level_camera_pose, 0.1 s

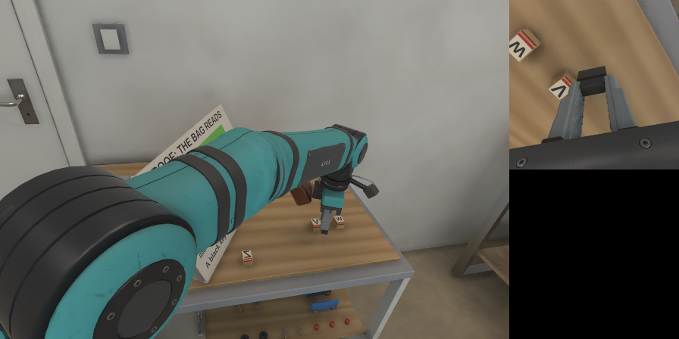R 211 540 575, 0 100 0, -22 0 -98, 23. Camera 631, 3 56 83, 100 -5 0
R553635394500600500478500402023

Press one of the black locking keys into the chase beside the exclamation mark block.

R539619399500600500469500405014
